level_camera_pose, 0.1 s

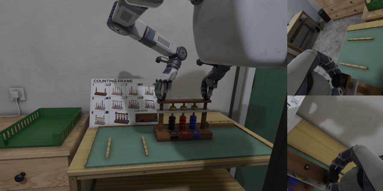R 319 188 752, -1 100 0, -3 0 100, 22, tips 14 27 124, 24 65 125, 6 64 125, -10 43 56, -22 42 51. L 93 187 725, 0 100 -1, 62 0 78, 23, tips 14 -27 124, 24 -65 125, 6 -65 125, -10 -43 56, -22 -42 51. Base. Camera 411, 0 25 97, 100 -2 0
R580547438499600500497500600022t500500500i500500500m500500500r500500500l500500500 L523547431500600499562500578023t500500500i500500500m500500500r500500500l500500500 B500500500

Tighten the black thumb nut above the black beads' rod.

R580546438500600500497500600024t500498500i500502500m500502500 L523546431500600500562500578025t501502500i500498500m499498499l500500501
